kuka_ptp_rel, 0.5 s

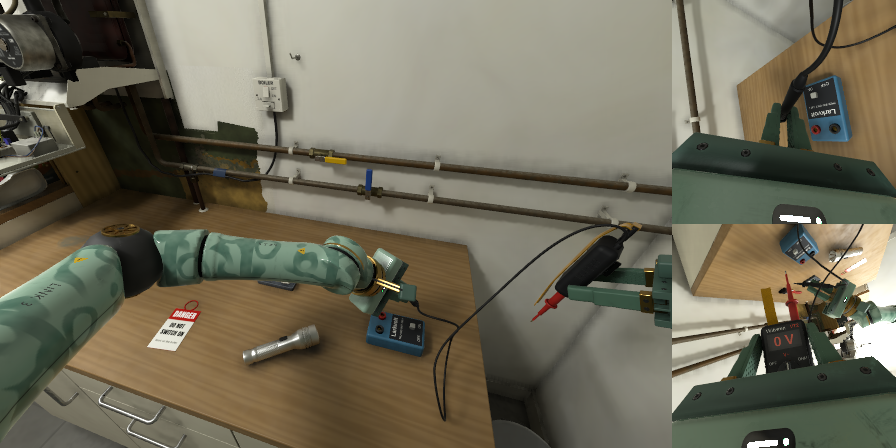R joints 56 64 -45 97 -79 60 -58, 552 -252 274, 41 78 -47, -85 52 12, 62. L joints 82 29 -95 95 61 -44 -31, 576 2 148, 51 -53 -68, -60 35 -72, 11. Torso joints 341. Base. Head 16 34. Camera 150 25 596, 79 23 -57, 28 -96 0

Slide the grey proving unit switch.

R: PTP_REL {A1 3.03, A2 -13.42, A3 -7.64, A4 -0.73, A5 -13.70, A6 -8.55, A7 14.56}
R: GRIP(51.6)
L: PTP_REL {A1 -0.68, A2 6.27, A3 3.76, A4 1.84, A5 13.31, A6 5.68, A7 4.19}
L: GRIP(0.5)
